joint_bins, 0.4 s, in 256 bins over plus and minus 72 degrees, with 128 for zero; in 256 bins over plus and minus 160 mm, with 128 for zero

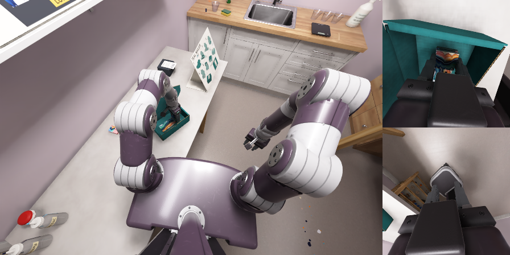R joints 19 13 43 115 0 8 14, 312 -274 138, 0 0 -100, -54 -84 0, 40. L joints 1 49 37 68 1 26 -43, 492 194 45, 0 -1 -100, -65 -76 1, 49. Torso joints 809. Base. Camera 7 9 846, 46 7 -88, 14 -99 0

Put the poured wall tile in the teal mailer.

128 128 128 128 128 128 128 109 128 132 128 125 128 127 128 106 128 128 128 128
